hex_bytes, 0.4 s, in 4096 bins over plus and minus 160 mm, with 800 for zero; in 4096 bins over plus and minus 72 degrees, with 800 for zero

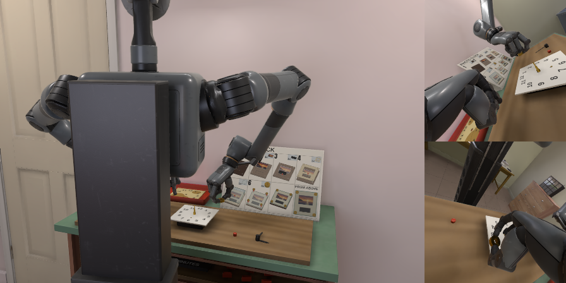R 34 487 1216, 1 100 1, -80 1 -59, 9, tips 17 28 107, 25 63 109, 6 45 64, -14 42 57. L -149 494 1333, 42 90 8, -89 43 -17, 0, tips 23 -44 81, 23 -47 124, 6 -44 75, -13 -40 66. Base. Camera 1406, 0 21 98, 100 -1 0

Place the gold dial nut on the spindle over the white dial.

60DACF7F58047F5390FFF800800800800800800800800800800800800800800800800800800FFF800800800800800800800800800800800800800800800
